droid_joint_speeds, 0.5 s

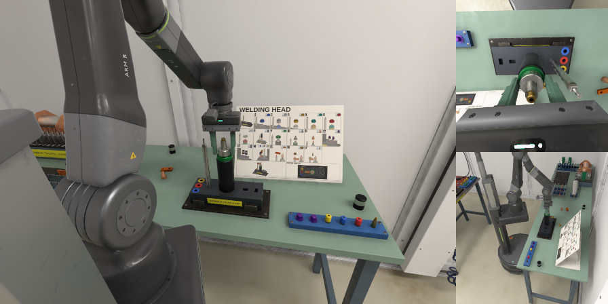R joints 32 22 107 0 51 169, 334 -251 203, 0 0 -100, 35 93 0, 47. Torso joints 495. Base. Camera -247 -154 504, 87 -16 -46, -22 -97 -6

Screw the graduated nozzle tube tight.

[0.00, -0.01, 0.00, 0.01, 0.00, -1.45, 0.57, 0.000, 0.000, 0.000, 0.000]
